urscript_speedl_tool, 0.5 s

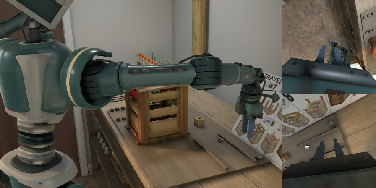R 362 519 1019, 0 100 0, 12 0 -99, 29. L -470 310 1442, 0 100 -1, 94 0 -34, 22. Base. Camera 638, -1 33 94, 100 4 0

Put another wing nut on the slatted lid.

speedl(in_tool([0.075, 0.039, 0.088, 0.00, 0.00, 0.00]), a=5) # right
rq_move(187) # right
speedl(in_tool([0.000, 0.000, 0.000, 0.00, 0.00, 0.00]), a=5) # left
rq_move(203) # left
set_base([0.000, 0.000, 0.000])
